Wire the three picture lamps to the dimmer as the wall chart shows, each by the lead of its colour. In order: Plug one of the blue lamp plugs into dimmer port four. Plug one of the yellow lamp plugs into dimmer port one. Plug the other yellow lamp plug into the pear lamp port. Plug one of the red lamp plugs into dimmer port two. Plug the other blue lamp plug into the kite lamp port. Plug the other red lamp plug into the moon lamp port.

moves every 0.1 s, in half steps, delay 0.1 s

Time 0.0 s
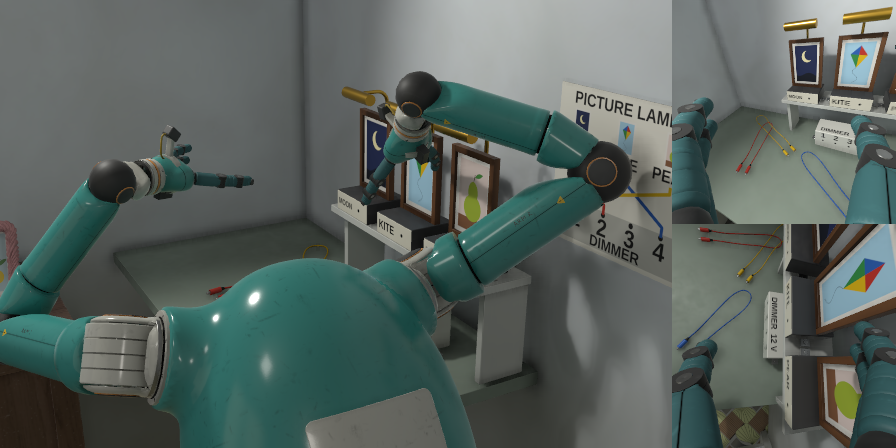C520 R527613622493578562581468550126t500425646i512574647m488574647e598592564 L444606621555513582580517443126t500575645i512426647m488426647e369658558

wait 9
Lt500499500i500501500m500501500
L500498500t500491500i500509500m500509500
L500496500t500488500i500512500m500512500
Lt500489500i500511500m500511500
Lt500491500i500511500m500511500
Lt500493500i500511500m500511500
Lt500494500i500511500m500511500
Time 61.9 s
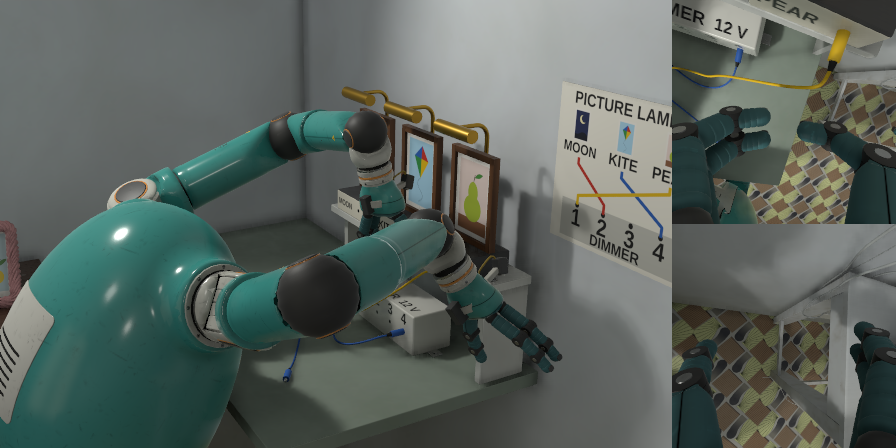C520 R565656538556583499554463424126t500425646i512574647m488574647e495602474 L523643604526597501568483428022t500520629i512481630m488481630e476604665

L422530555471460476500
L422532560470458478500e442538605
L422534564470456487500e441546593
L425534567472454495500e431536586
L432534573476452506500
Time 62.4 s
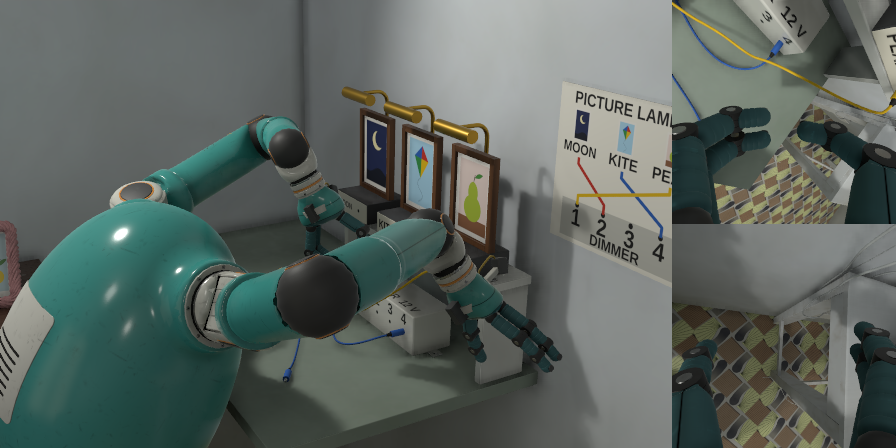C520 R565656538556583499554463424126t500425646i512574647m488574647e495602474 L503651619546588491582453468022t500520629i512481630m488481630e461612694

L435534575479450516500
L440532576483450521500
L443532577487450525500
L445532578491450528500
L445532578493450527500e423504533
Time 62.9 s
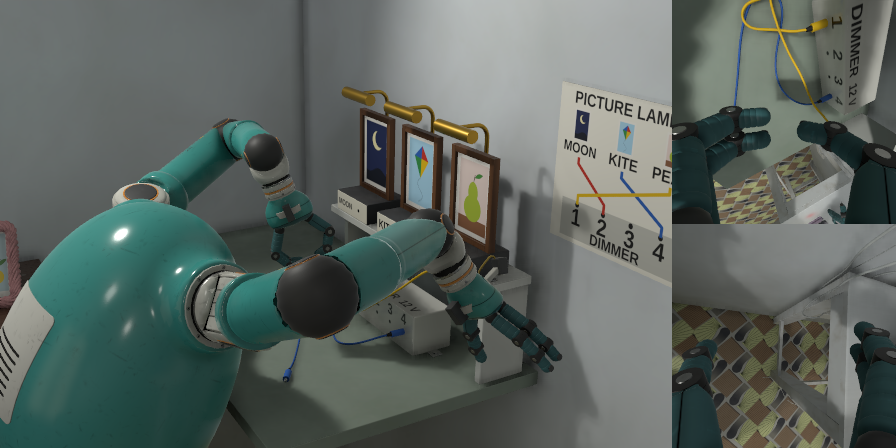C520 R564656538556583499554463424126t500425646i512574647m488574647e495602474 L486660640535593495592466518022t500520629i512481630m488481630e440617711

L444532576494448525500e420502527
L444532574496448524500e421500520
L442532575498448525500e422504518
L442530575498448525500e420502512
L441532573498448525500
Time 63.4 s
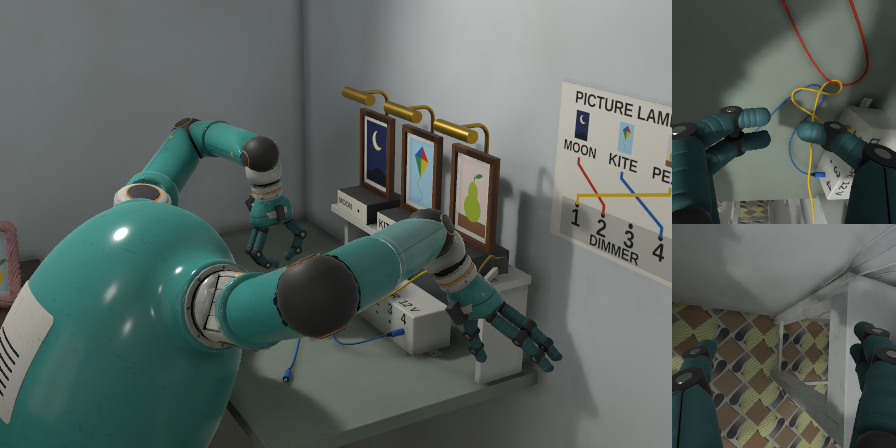C520 R564656538556583499554463424126t500425646i512574647m488574647e495602474 L469669662513599502577488563022t500520629i512481630m488481630e418619719

L439532569498448525500
L439530569499450527500
L438532568501450526500
L444532561503454525500
L453532552504462523500
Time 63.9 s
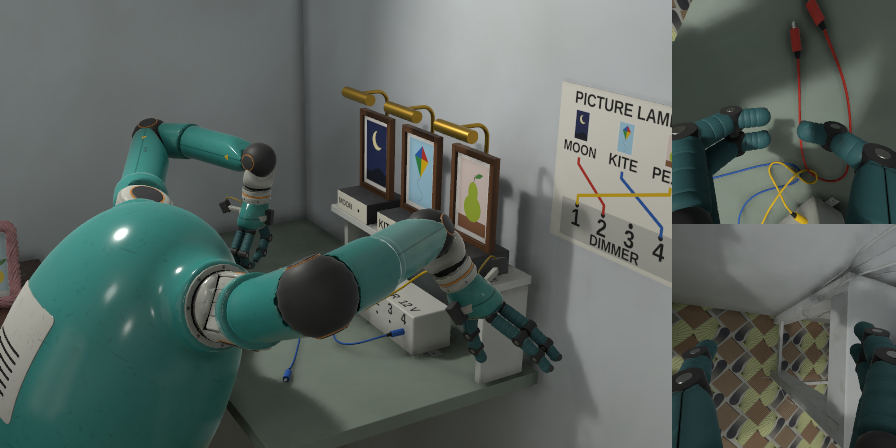C520 R564656538556583499554463424126t500425646i512574647m488574647e495602474 L452678681488599501539504592022t500520629i512481630m488481630e396619719

L467536535504476514500
L484536518503488507500
L494522507
hold
hold
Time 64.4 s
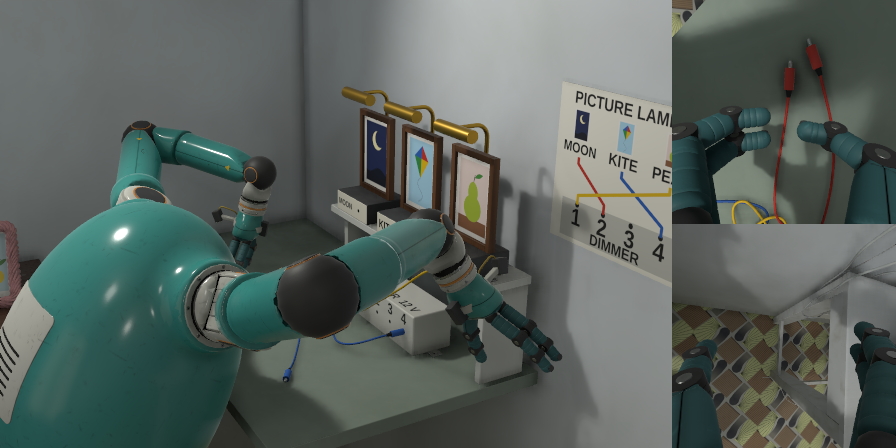C520 R565656538556583499554463424126t500425646i512574647m488574647e495602474 L446686688478598500523505597022t500520629i512481630m488481630e390620719

hold
L500500500
L498502501
L486516504500498500500
L474532505
L464546508
L463552510499498498500
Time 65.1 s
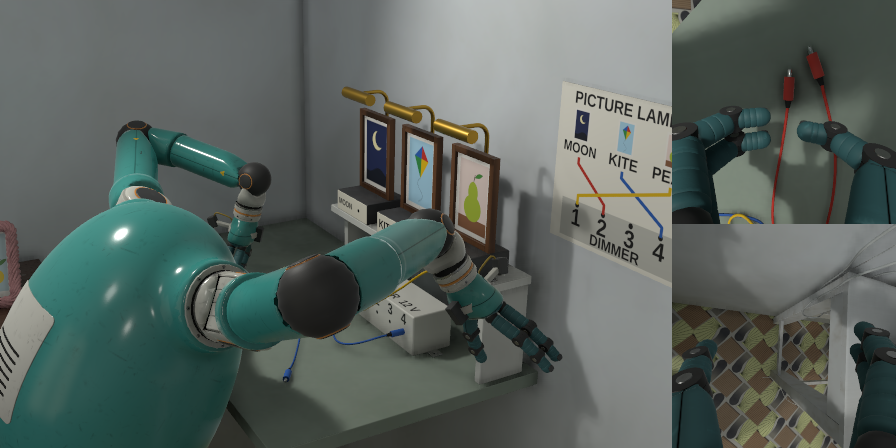C520 R564656538556583499554463424126t500425646i512574647m488574647e495602474 L442691689478598500522505597022t500520629i512481630m488481630e388620718

L475548507
L488538503
L497528499
L499522498
L500516500
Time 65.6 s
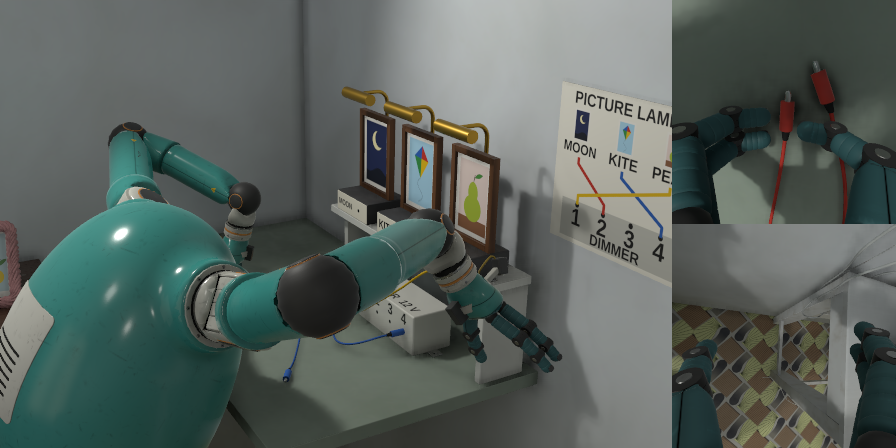C520 R565656538556583499554463424126t500425646i512574647m488574647e495602474 L437702690479598499522505597022t500520629i512481630m488481630e383621717

L500512500
hold
hold
hold
Lt500496500i500504500m500503501
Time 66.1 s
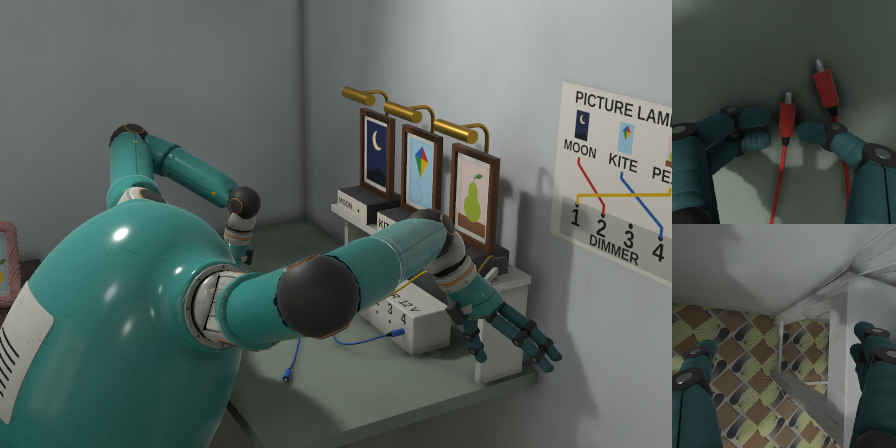C520 R564656538556583499554463424126t500425646i512574647m488574647e495602474 L437703690479598499522505597022t500520629i512481630m488481630e384622717

Li500505500m500504501
Lt500496500
L501502502t500497500i500505500m500504501
Lt500497500i500505500m500504501
Lt500497500i500505500m500504501
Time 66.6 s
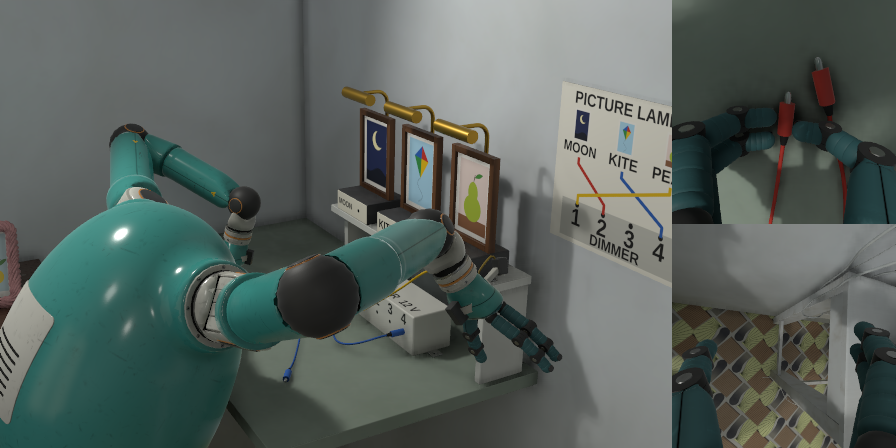C520 R564656538556583499554463424126t500425646i512574647m488574647e495602474 L437703690479598499522505597012t500515629i512486630m488485630e384622717

Lt500497500i500505500m500504501
Lt500501500i500499500m500504501
Li500499500m500501501
Lt500495497i500504498m500503499
Lt500489493i500510495m500507496
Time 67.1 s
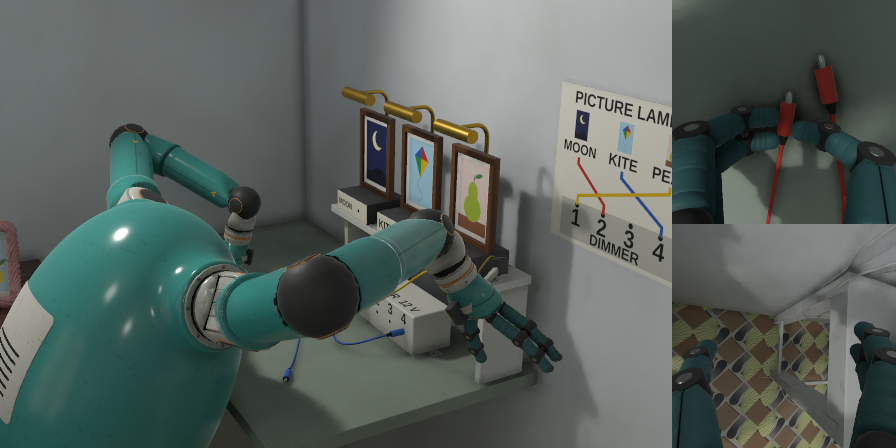C520 R564656538556583499554463424126t500425646i512574647m488574647e495602474 L437703690479598499522505597009t500515630i512488631m488489630e384622717

Lt500485490i500513493m500510494
Lt500486491i500513493m500511494
L500502500t500487493i500512494m500509496
Lt500490494i500509495m500506497
Lt500489494i500510495m500507497
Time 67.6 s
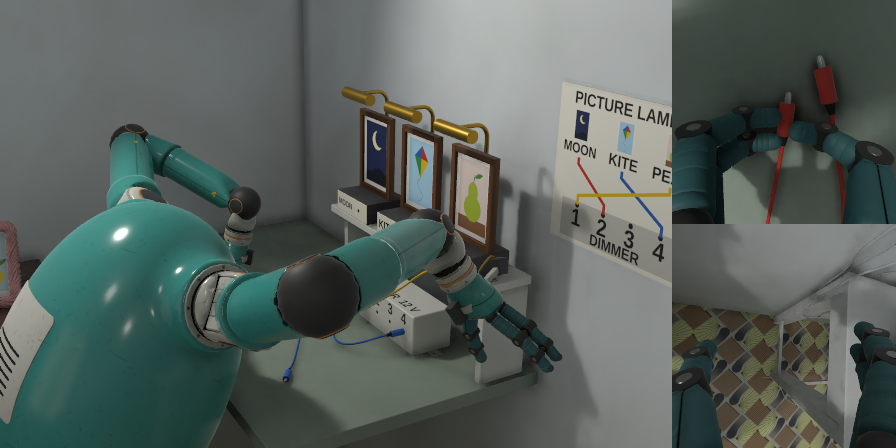C520 R564656538556583499554463424126t500425646i512574647m488574647e495602474 L437704690479598500522505597005t500512629i512490630m488491629e384622717

Lt500488492i500512494m500508496
L500500500t500486491i500513493m500510495
L500494500
L500484500t500487492m500509496
L500468500t500489494i500510495m500507497
L502454499500502500500
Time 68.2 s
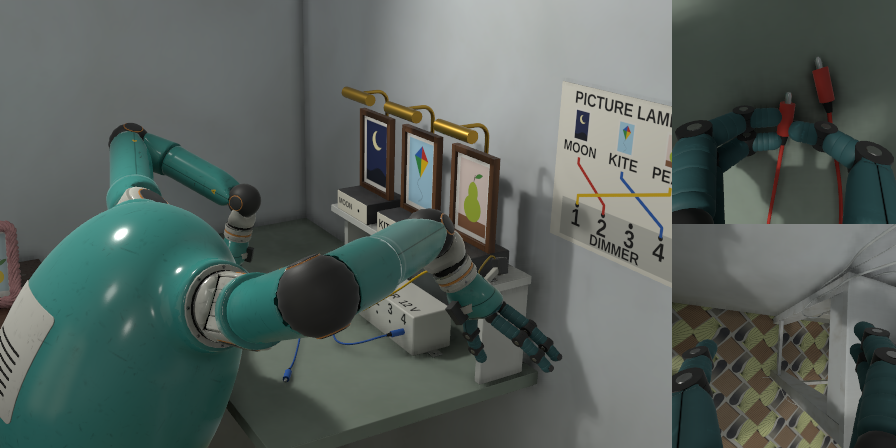C520 R564656538556583499554463424126t500425646i512574647m488574647e495602474 L437701690479598499522505597005t500512629i512490631m488491630e384621717

L508440494500510496500
L516426486499518492500i500511494
L525414478499530487500t500488493m500508496
L532410470501540482500t500487491i500513493m500509494
L537412466502546479500t500486490i500514492m500511494
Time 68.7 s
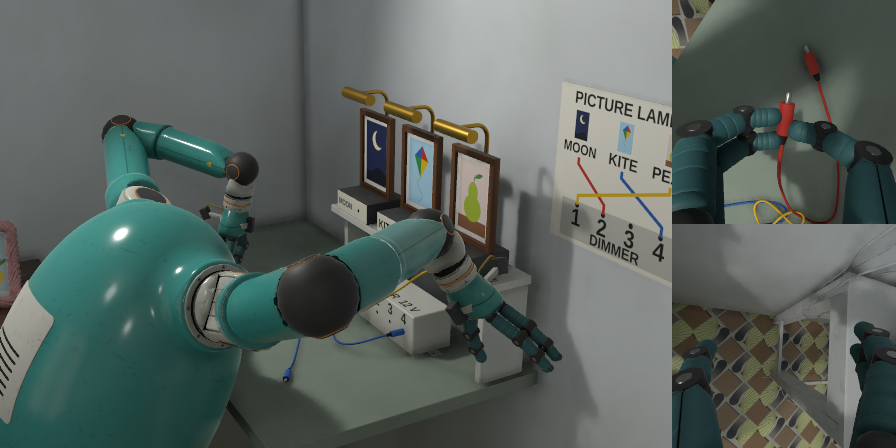C520 R564656538556583499554463424126t500425646i512574647m488574647e495602474 L442681686487599502539503592005t500512630i512490631m488491630e381616715

L538416463502550479500t500485490
L539422460502552481500m500511494e531488506
L540434458504554485500
L538448454504556489500
L536464453504556494500
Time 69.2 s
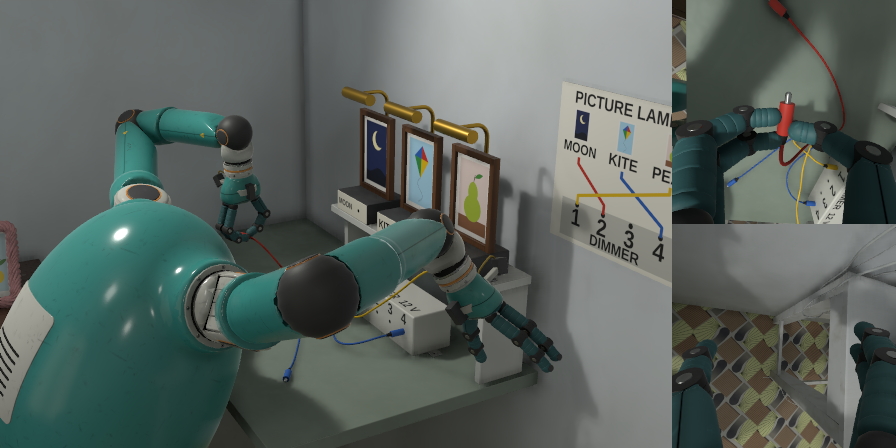C520 R564656538556583499554463424126t500425646i512574647m488574647e495602474 L453660675507599507578490562005t500512630i512490631m488491630e388613716

L533478452503556497500t500486491i500514493m500510495
L532490450502556499500t500489493i500511494m500508496
L530496449503558501500e577498500
L530500449503556501500e576496494
L532504450504556500500
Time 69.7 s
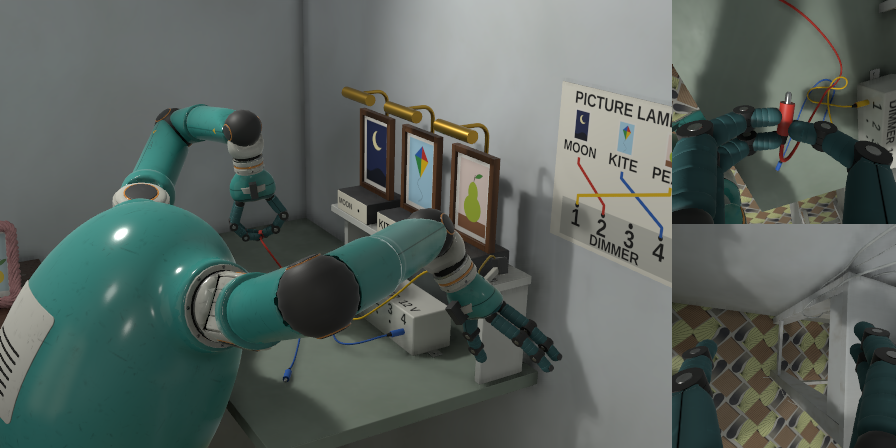C520 R565656538556583499554463424126t500425646i512574647m488574647e495602474 L462655661512599505598487512005t500512630i512490631m488491630e409613718

L538506452506556499500
L549512458512554497500
L559518465517554494500t500488492i500512493
L569526473522552495500t500486491i500513493m500510494
L577532480528548494500t500485490i500514492m500511494e584508462
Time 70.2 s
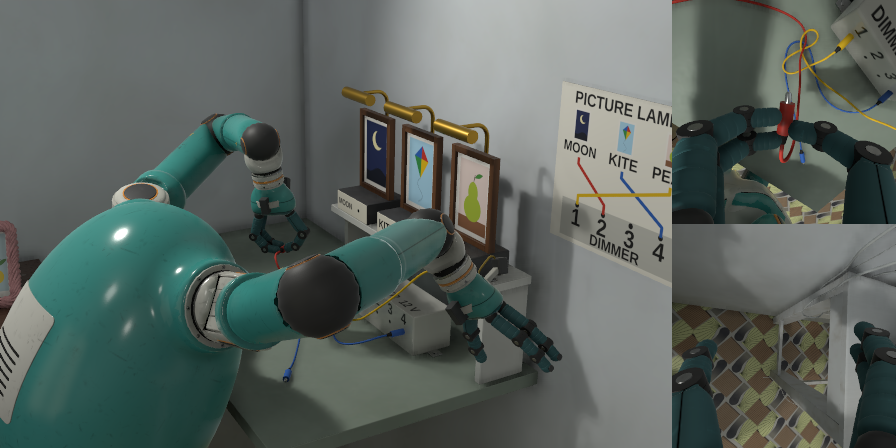C520 R564656538556583499554463424126t500425646i512574647m488574647e495602474 L475659650517598510591488460005t500512630i512490631m488491630e434615713

L584538486532546494500t500484489i500515491m500511493e574492455
L590542490535544495500e567482450
L592548494536540497500e564484447
L586556496535538500500
L571570501524530504500
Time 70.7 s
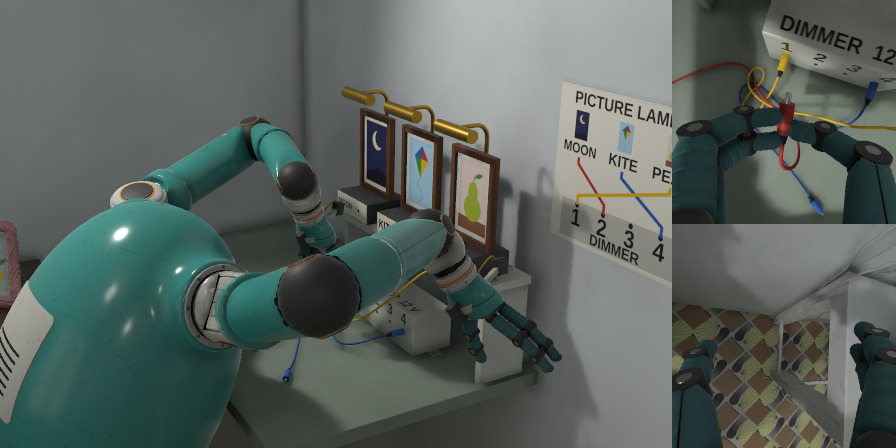C520 R564656538556583499554463424126t500425646i512574647m488574647e495602474 L499670647528591531566506425004t500512630i512490631m488491630e455614701

L553582505511518510500
L531582506502508510500
L511576504497502508500
L499562503494500507500t500486490i500514492m500510494
L498546501t500488493i500511494m500508496
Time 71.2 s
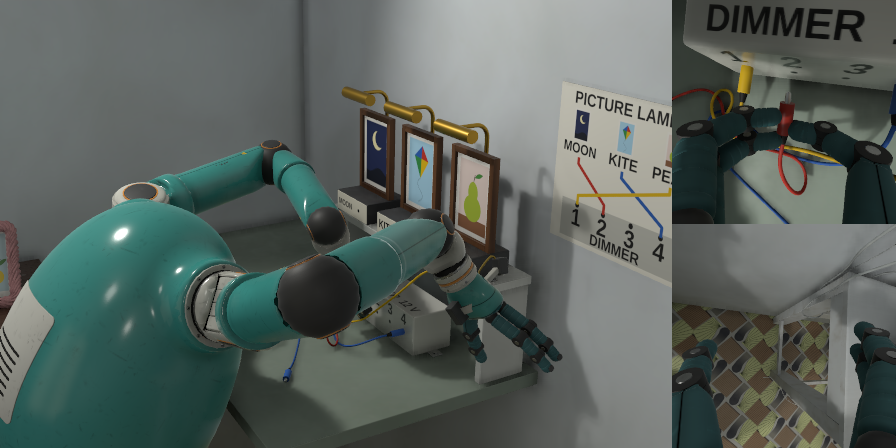C520 R565656538556583499554463424126t500425646i512574647m488574647e495602474 L509691648523591534555517418004t500512630i512490631m488491630e464626695

L498524501498500501500
hold
hold
L500500500
hold
L505498502496500506500
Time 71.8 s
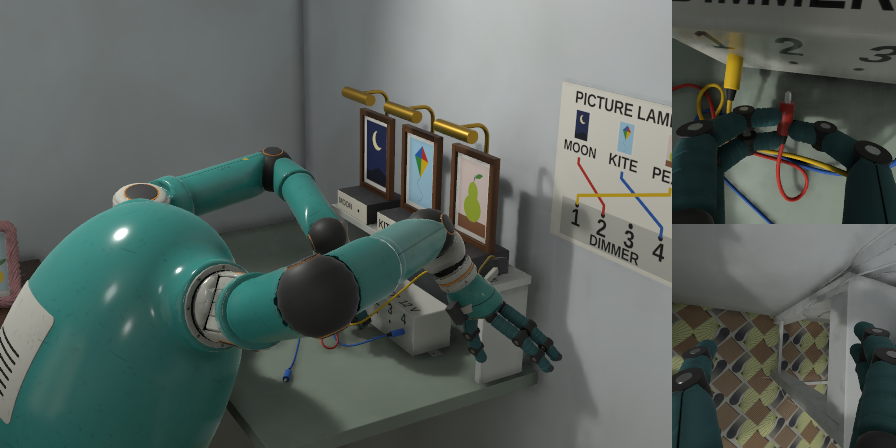C520 R564656538556583499554463424126t500425646i512574647m488574647e495602474 L509696648523592533555516418005t500512630i512490632m488491630e464630696

L511496504493500514500
L511494506492500517500
L509494505491502515500
L509494505490502516500
L511494506491500515500
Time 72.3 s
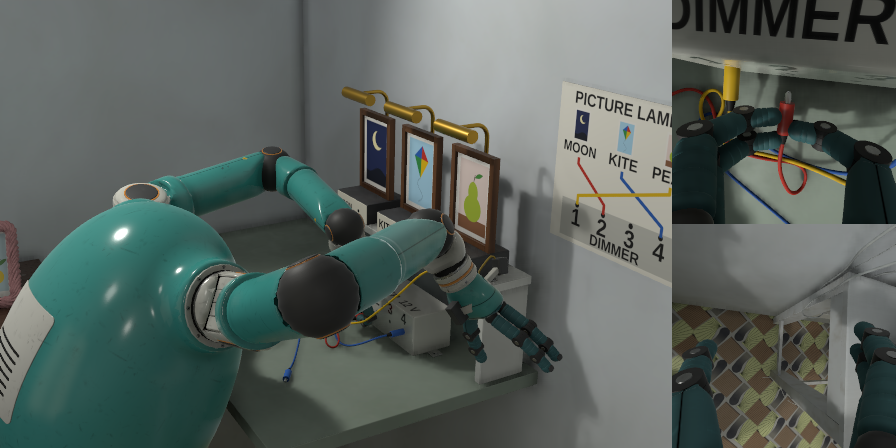C520 R564656538556583499554463424126t500425646i512574647m488574647e495602474 L511694649511596526552517416005t500512630i512490632m488491630e464629696

L514496507495500509500
L511500506
L509502505
L509500505
L511500506
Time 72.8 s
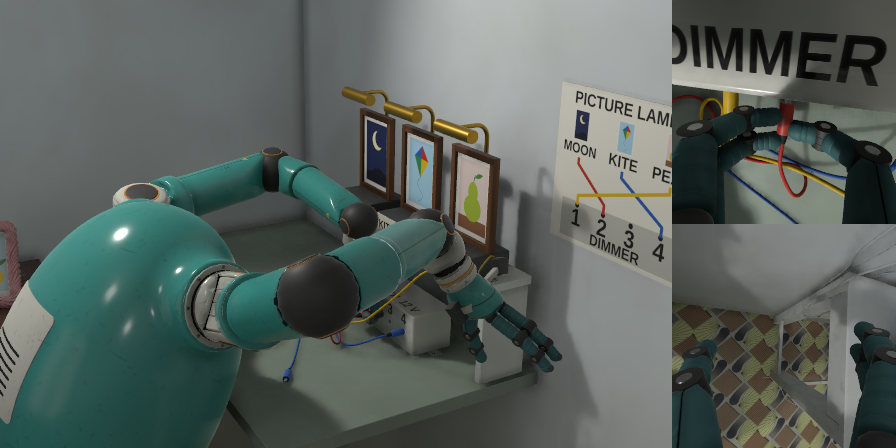C520 R564656538556583499554463424126t500425646i512574647m488574647e495602474 L513694650505597523551517416005t500512630i512490632m488491630e464630696

L514500507t500488492i500512493m500509495
L514500507t500486491i500514492m500510494
L511500506t500485489i500515491m500511493
L512500508t500484489m500512493
L514500507
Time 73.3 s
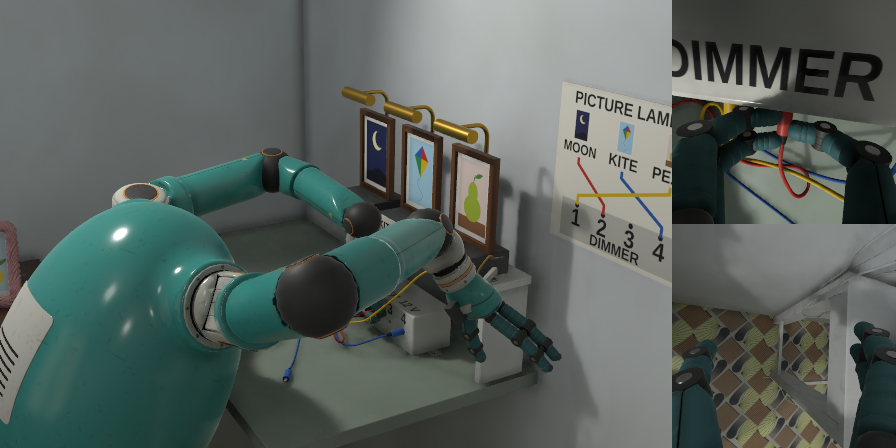C520 R564656538556583499554463424126t500425646i512574647m488574647e495602474 L515694651505597523551517416005t500512630i512490632m488491630e465630696

L515500509
L517498508
hold
L514498507
hold
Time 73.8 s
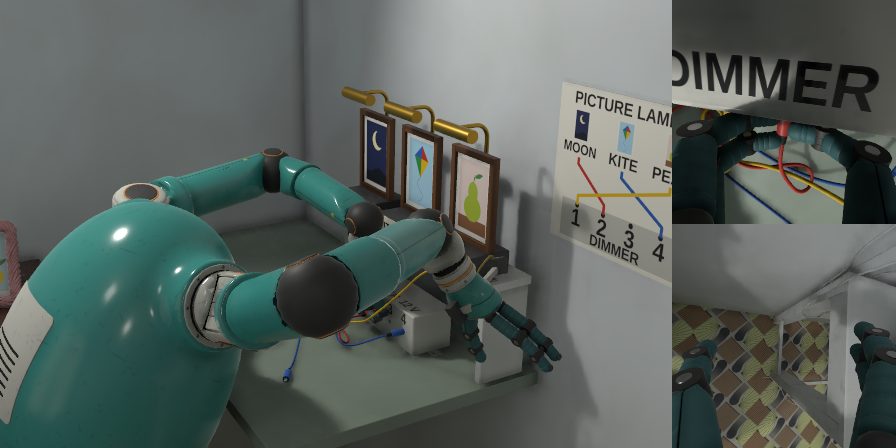C520 R564656538556583499554463424126t500425646i512574647m488574647e495602474 L516694651505597523551518416004t500512630i512489632m488491630e465630695

L517498508
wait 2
L509498505
L503498501
L499498498
L497498497
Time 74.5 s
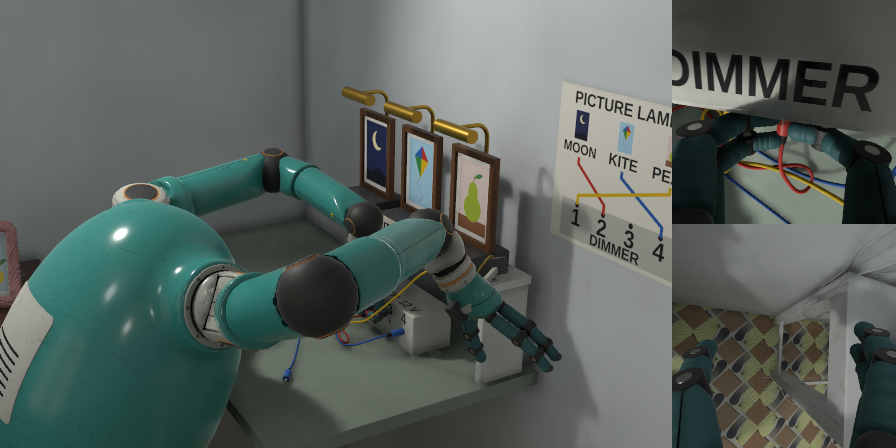C520 R564656538556583499554463424126t500425646i512574647m488574647e495602474 L516694651505597523551517416004t500512630i512489632m488491630e465630695

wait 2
Lt500486490i500514492m500510494
Lt500495495i500505495m500502497
Lt500505500i500495498m500493500
Lt500508499i500491499m500490500
Lt500509500i500491500m500490501
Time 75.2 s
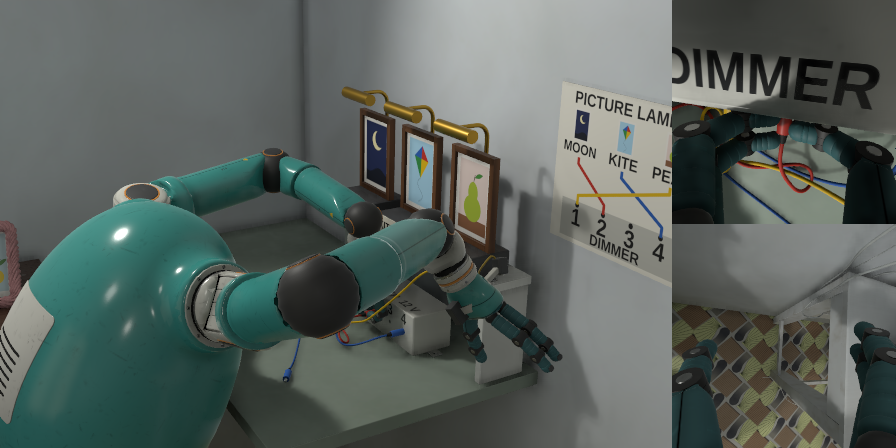C520 R565656538556583499554463424126t500425646i512574647m488574647e495602474 L515694651506597523551517416008t500514630i512488630m488488630e465630696

Lt500506500m500494501
Lt500502500i500498500
hold
L497500499
L492498497
L486492493
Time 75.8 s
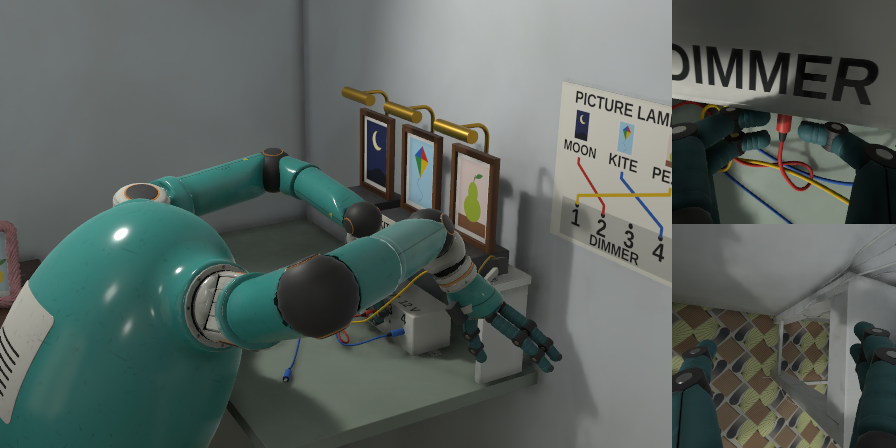C520 R564656538556583499554463424126t500425646i512574647m488574647e495602474 L515694651506597523551517416023t500521629i512481631m488481631e465630696

L476484487
L465470481
L456454476
L453438473499504498500
L452426471497514497500
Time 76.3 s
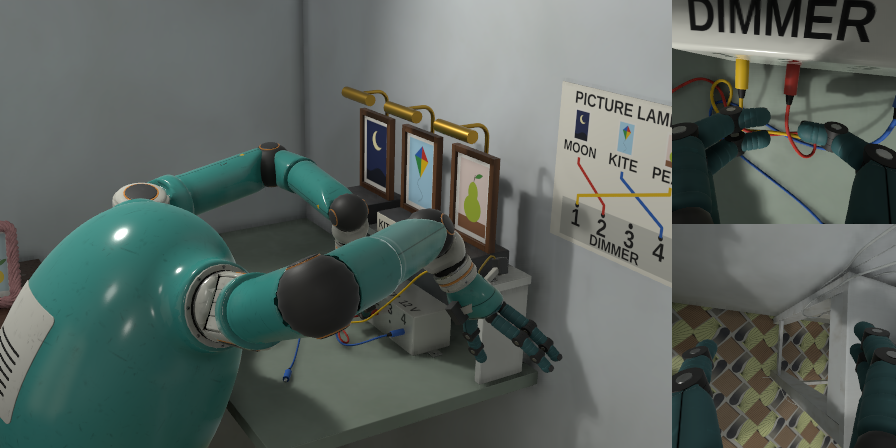C520 R565656538556583499554463424126t500425646i512574647m488574647e495602474 L507687647506597523551517416023t500521629i512481631m488481631e463626696

L456438472492526493500
L464468474488540488500
L472490477488552483500
L477502479489554481500e462508533
L478506477494556483500
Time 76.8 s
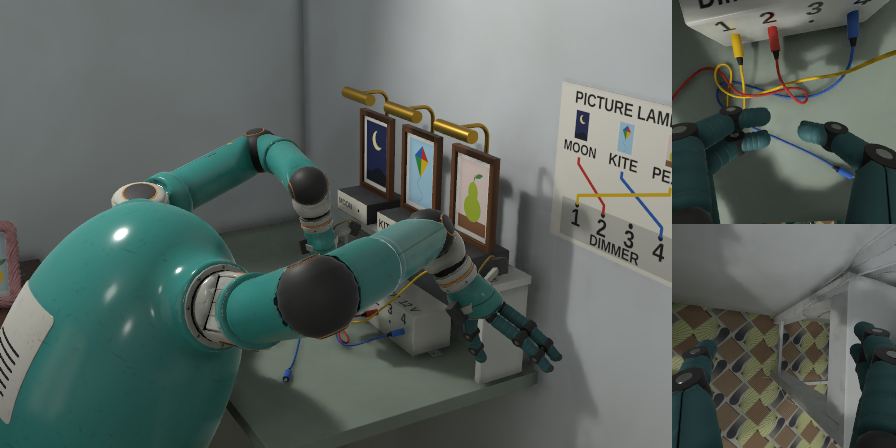C520 R564656538556583499554463424126t500425646i512574647m488574647e495602474 L497675639521597512525507403023t500521629i512481631m488481631e456621702

L478504477500556485500
L478506477505556491500
L478506477509556496500
L479504474512556501500
L481504473515556504500
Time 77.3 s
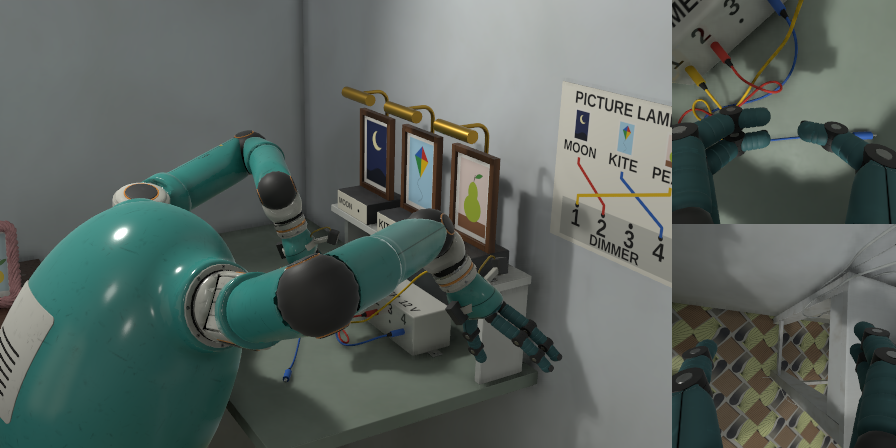C520 R564656538556583499554463424126t500425646i512574647m488574647e495602474 L491676633535594498472508404023t500520629i512481631m488481631e451623706

L481504473516556506500e519490485
L479504474515556509500e519488485
L480502476513556509500
L480504476511558510500
L483506477507558510500
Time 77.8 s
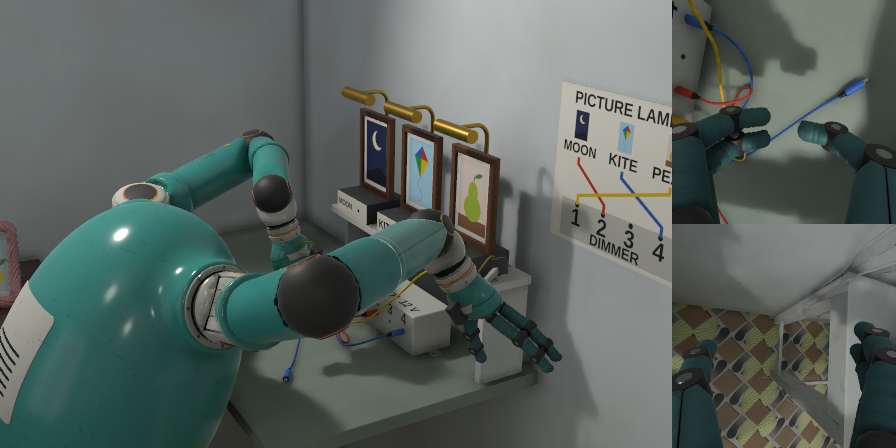C520 R564656538556583499554463424126t500425646i512574647m488574647e495602474 L485677625527596495427517434023t500520629i512481631m488481631e456622702

L483506477503556512500
L483506477498556514500
L483508477494556516500
L484510479493552514500e507520497
L485514481492548512500
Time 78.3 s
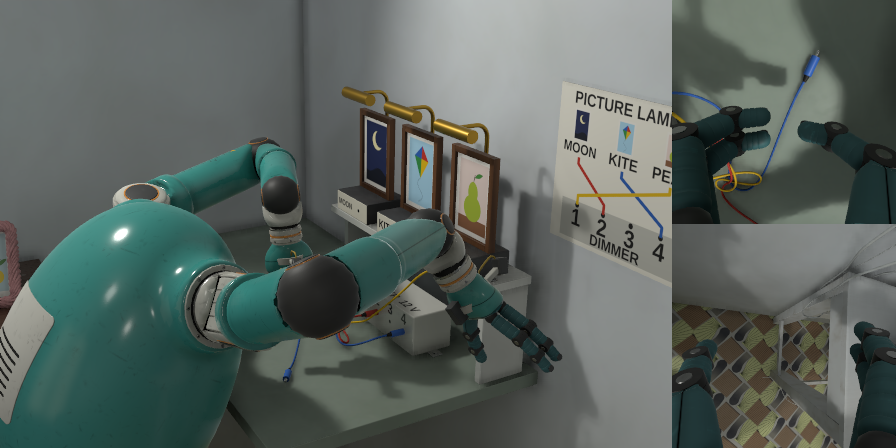C520 R564656538556583499554463424126t500425646i512574647m488574647e495602474 L480679619510599486402507482023t500520629i512481631m488481631e459626700

L489520485493538508500
L493530490494524505500
L498526495497510503500
L497514499
hold
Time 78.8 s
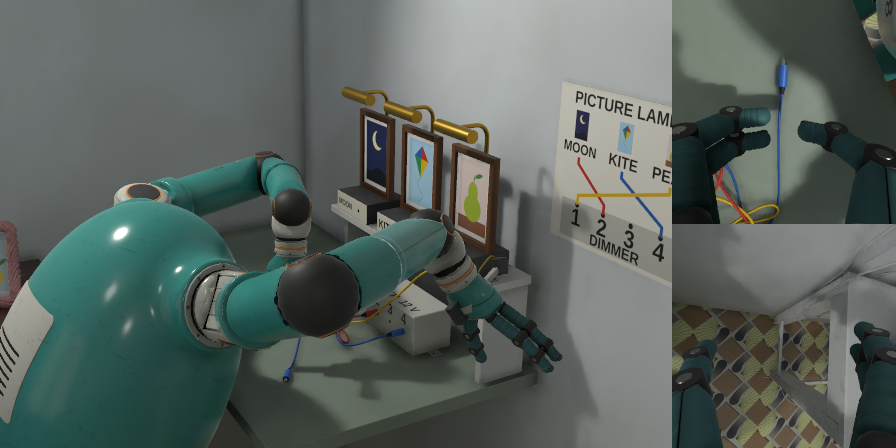C520 R564656538556583499554463424126t500425646i512574647m488574647e495601474 L477685615497598480401500511023t500520629i512481631m488481631e461633700

hold
hold
L501516484499502498500
L501534469
L502548460
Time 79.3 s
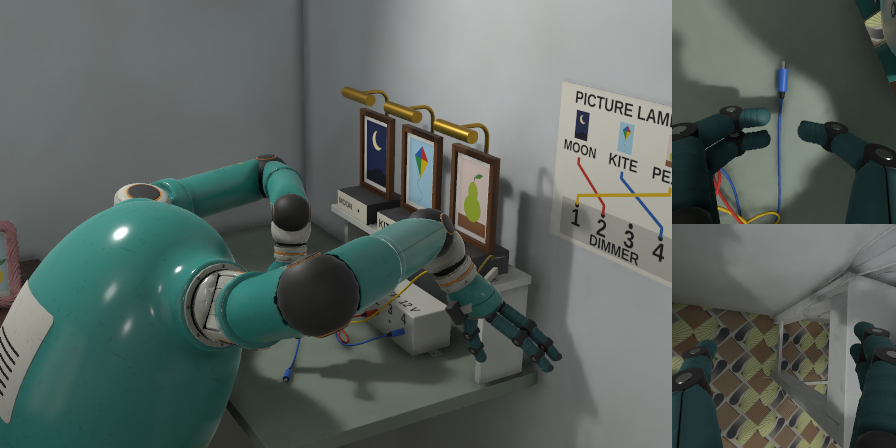C520 R564656538556583499554463424126t500425646i512574647m488574647e495601474 L477688612498598479401500512023t500520629i512481631m488481631e462634699

L501552458
L500548471500502500500
L501538487e508522490
L500528496e502512499
L500522500
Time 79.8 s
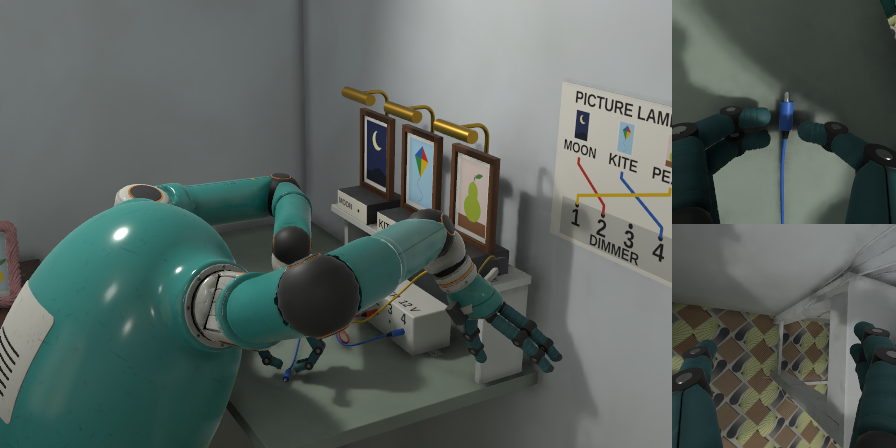C520 R564656538556583499554463424126t500425646i512574647m488574647e495602474 L477700605497598480401500513023t500520629i512481631m488481631e468643692

L500516500
L500512500
L500506500
hold
L498504501498500501500
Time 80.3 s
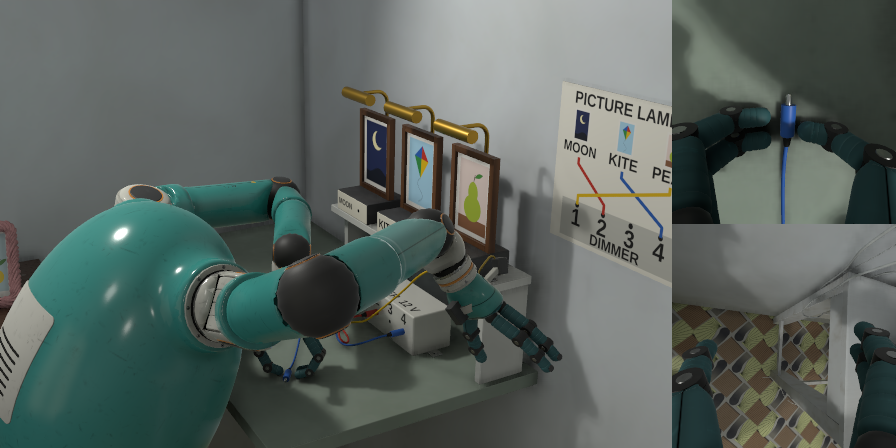C520 R564656538556583499554463424126t500425646i512574647m488574647e495602474 L478703605498598480401500513022t500520629i512481631m488482630e468645691

hold
hold
Lt500494500i500504500m500503502
Li500505500m500504501
Lt500494500i500505500
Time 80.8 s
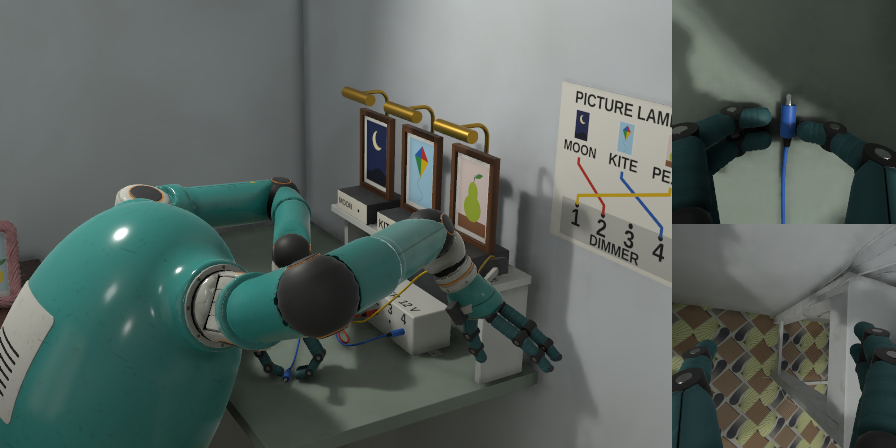C520 R564656538556583499554463424126t500425646i512574647m488574647e495602474 L478703605498598479401501513019t500518630i512482631m488482629e468645692

Lt500496500i500505500m500504501
Li500505500m500504501
Lt500497500i500505500
Lt500502500i500500499m500503502
Li500499500m500503502
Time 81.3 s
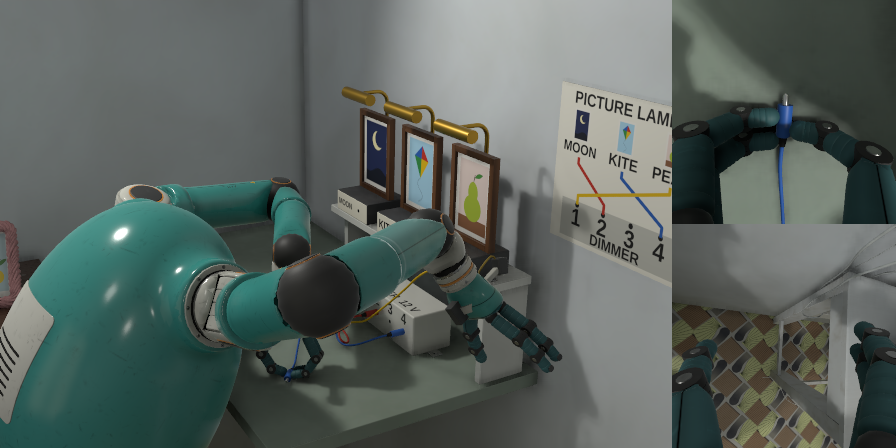C520 R564656538556583499554463424126t500425646i512574647m488574647e495602474 L478703605498598479401501513008t500513630i512488631m488488629e468645692

Lt500498498i500503499m500501500
Lt500490495i500508497m500504498
Lt500485491i500512494m500508495
Lt500486491i500512493m500510494
Lt500486491i500513493m500511494
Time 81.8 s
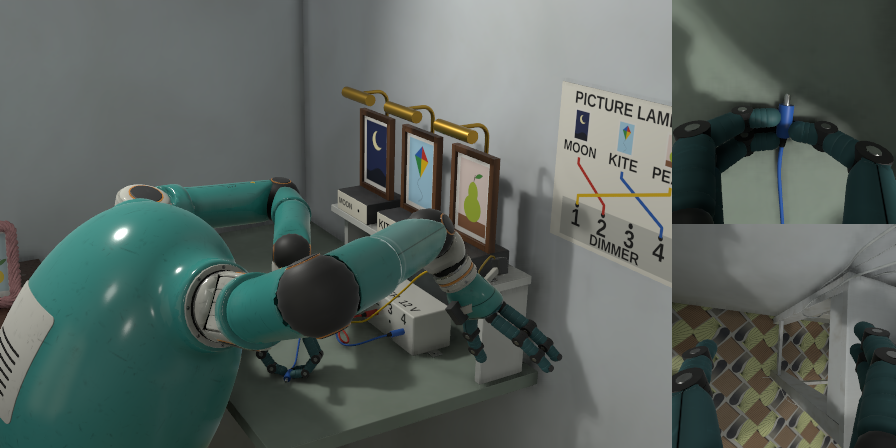C520 R564656538556583499554463424126t500425646i512574647m488574647e495602474 L478703605498598479401501513006t500512629i512489630m488489629e468645692

hold
hold
L498494501
L498484501
L500470500t500488492i500512493m500510495
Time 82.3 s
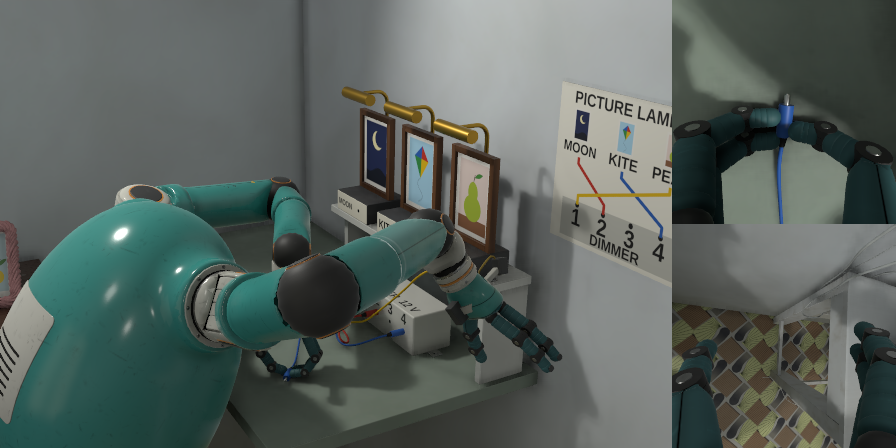C520 R564656538556583499554463424126t500425646i512574647m488574647e495602474 L477702605497598479401500513006t500512629i512489630m488489629e468645692

L503458501502498499500t500491494i500510495m500507496
L507446506503486497500
L511438510505472491500
L518444516505460487500
L522456519504452485500t500490494i500510494m500508495
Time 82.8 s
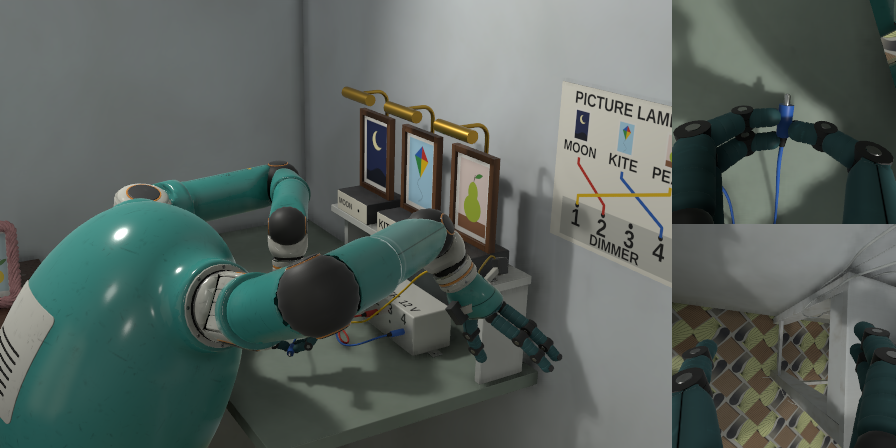C520 R564656538556583499554463424126t500425646i512574647m488574647e495602474 L479689607505598481400505498006t500512629i512489631m488490630e468636692

L523466521501448484500t500491495m500507496e491460509
L523470521499448483500t500490494m500508495e490464507
L524470520495446485500t500491495m500507496e489472509
L524470520491446484500t500490494m500508495
L523472522489448485500t500489493i500512494m500509495
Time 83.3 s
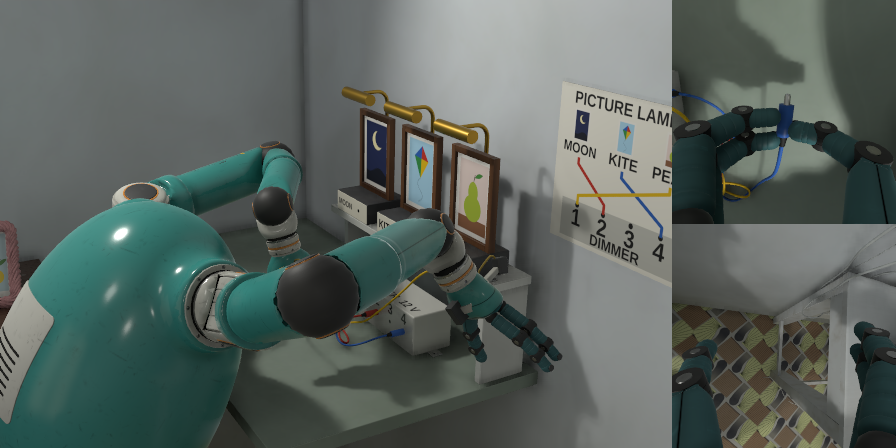C520 R564656538556583499554463424126t500425646i512574647m488574647e495602474 L487679612528595488415518451006t500512629i512489631m488490630e465626694

L523470522486448489500t500490494i500510494m500508495
L524470520482448490500t500491495m500507496
L524470520480450489500
L523470521478450490500
L523470522476450491500
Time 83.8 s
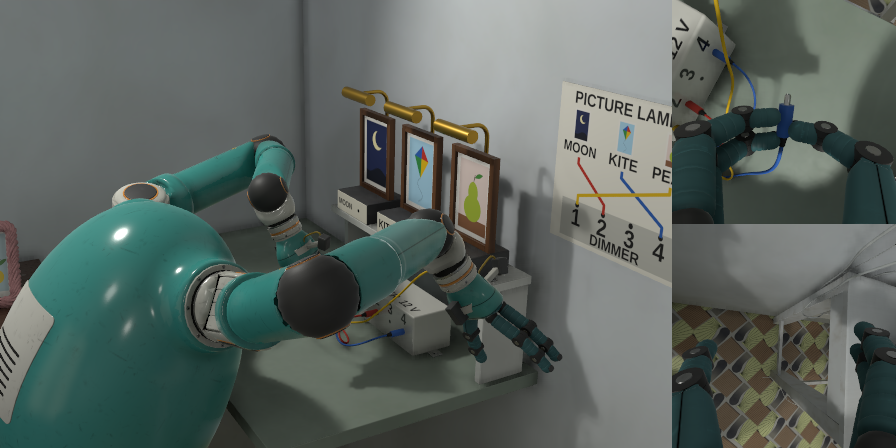C520 R564656538556583499554463424126t500425646i512574647m488574647e495602474 L493671618543590490451514414006t500512629i512489631m488490630e461623698

L525470522479450492500e484486514
L528468523480450496500
L528466523483448497500
L530466522488446499500
L530468522494446501500
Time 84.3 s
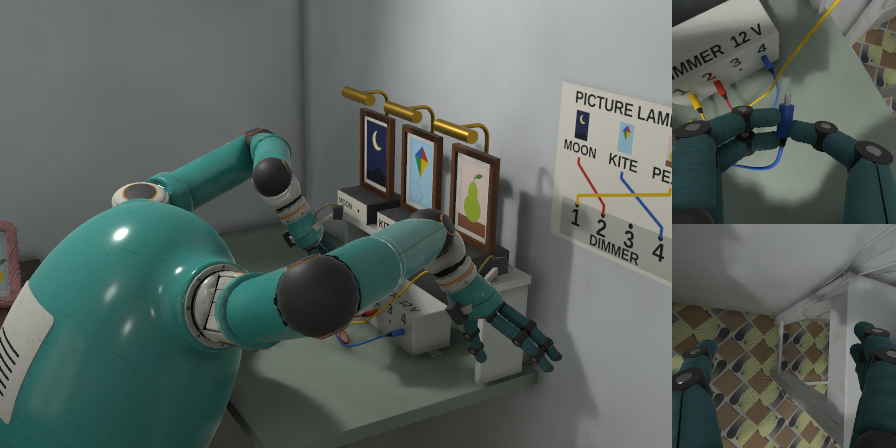C520 R564656538556583499554463424126t500425646i512574647m488574647e495602474 L501662625551586497498498400006t500512629i512489631m488490630e457620701

L531468521499444503500
L537468523502444504500
L543470527502448505500e515452465
L549476530500460511500e504452474
L554480532496474515500t500490494m500508495e505478482
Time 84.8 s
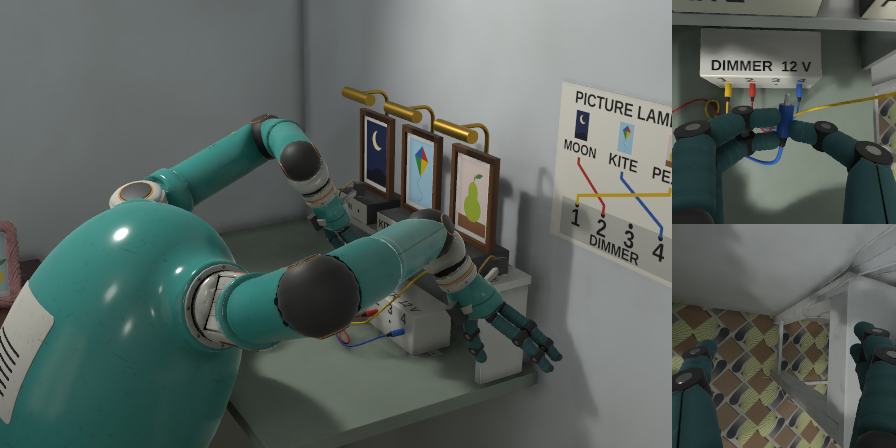C520 R565656538556583499554463424126t500425646i512574647m488574647e495602474 L511653632543588520547498412006t500512629i512489631m488490630e463611692

L550486528492488517500t500491495e506500493
L541494523491496515500
L521498512495500509500
hold
hold
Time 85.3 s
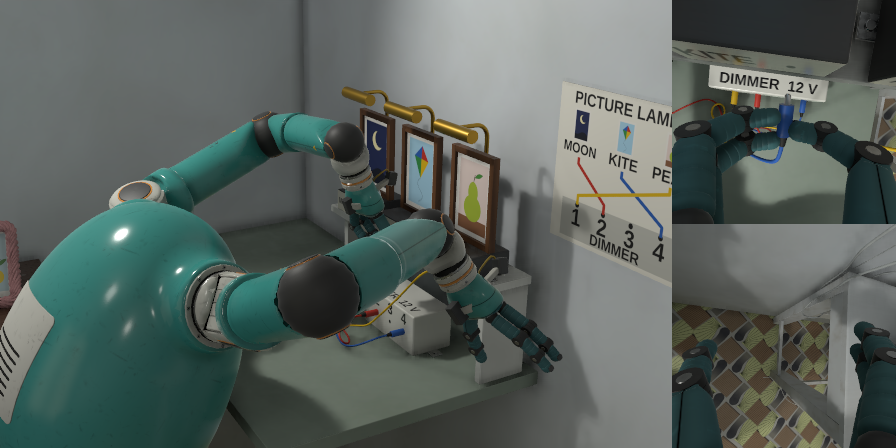C520 R565656538556583499554463424126t500425646i512574647m488574647e495602474 L520651638530594519554499416006t500512629i512489631m488490630e464609690

L500500500
L503500501
L505498502497500503500
L509496505495500509500
L510494507494500511500
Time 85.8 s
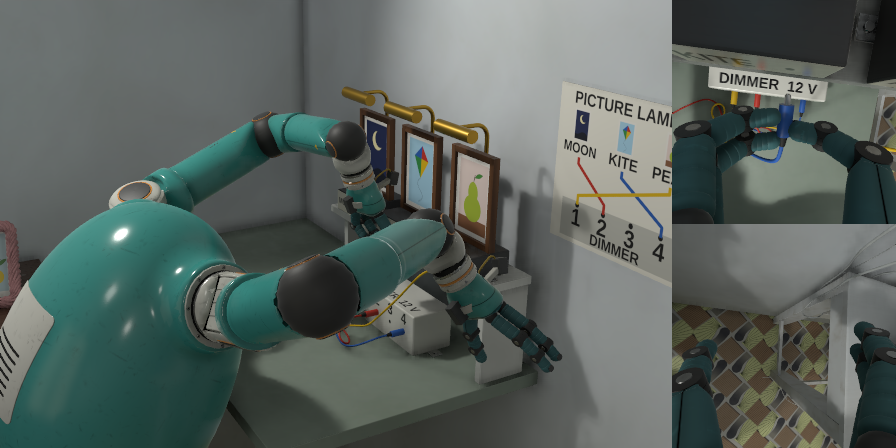C520 R564656538556583499554463424126t500425646i512574647m488574647e495602474 L521650638528594518554499416006t500512629i512489631m488490630e464609690

L509494505492500512500
L509494505492502512500
L510494507493502510500
L512496508496500506500
L512500508
